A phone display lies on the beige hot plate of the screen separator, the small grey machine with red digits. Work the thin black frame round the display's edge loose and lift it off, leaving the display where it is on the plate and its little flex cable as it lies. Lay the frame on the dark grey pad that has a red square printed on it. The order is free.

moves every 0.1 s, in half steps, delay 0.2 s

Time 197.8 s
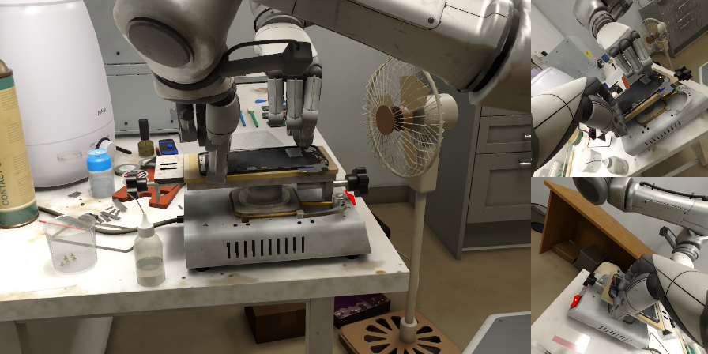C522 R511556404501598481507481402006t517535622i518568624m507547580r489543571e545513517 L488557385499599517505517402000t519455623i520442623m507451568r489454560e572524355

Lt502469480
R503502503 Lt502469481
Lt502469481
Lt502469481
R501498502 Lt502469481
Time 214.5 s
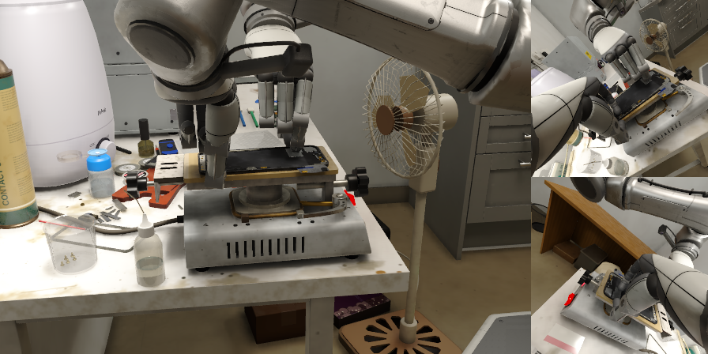C522 R509556403502598481509481402008t517533623i518568624m507547580r489543571e545514513 L488557385499599517505517402006t517465623i518433624m507453580r489456571e571525355

R496500500
R495500498 Li499497502
R495500498t501504499
R495500498
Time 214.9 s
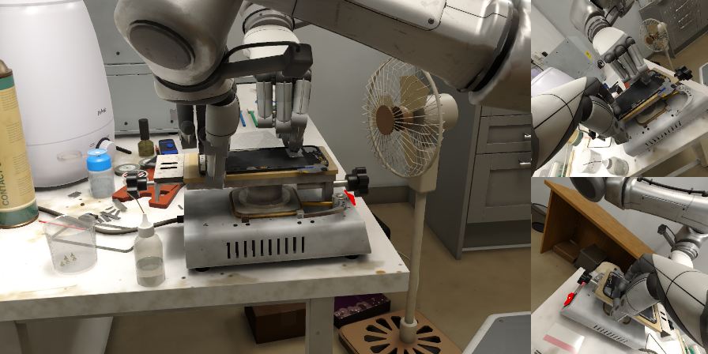C522 R508556403502598481509481402007t517534622i518568624m507547580r489543571e545514513 L488557385499599517505517402006t517465623i518433624m507453580r489456571e571525355

R495500498t501505499
Li499498502
hold
hold
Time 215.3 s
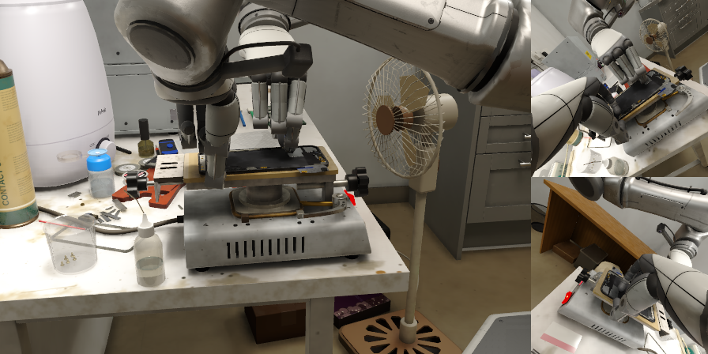C522 R507556403502598481508481402007t517534622i518568624m507547580r489543571e545514512 L488557385499599517505517402006t517465623i518433624m507453580r489456571e571525355

R497498497t501505499
R494498496t501506499
R494500496
R497500497
R495500498
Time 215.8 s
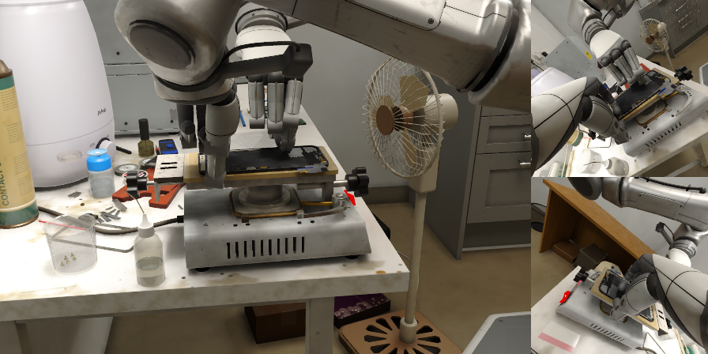C522 R506556402502598481508481402007t517534623i518568624m507547580r489543571e546514511 L488557385499599517505517402005t517465623i518433624m507453580r489456571e571525355

R494500496
Rt501506499
Rt501507499
hold
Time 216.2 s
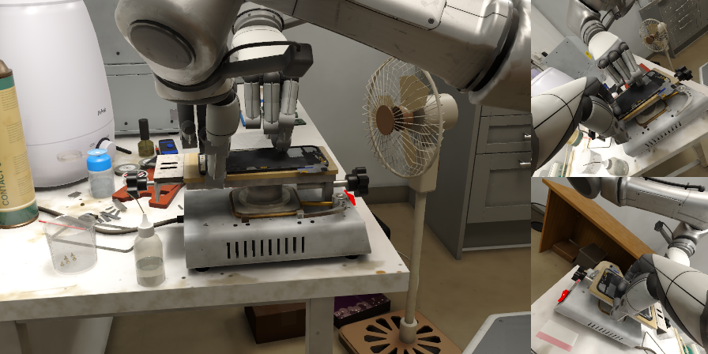C522 R505556402502598481508481402007t517534623i518568624m507547580r489543571e546514510 L488557385499599517505517402005t517465623i518433624m507453580r489456571e571525355

Li499498502
Rt501507498
R497500497
R494500496
R494500496t501507498
R494498496 Li499499501
R494498496
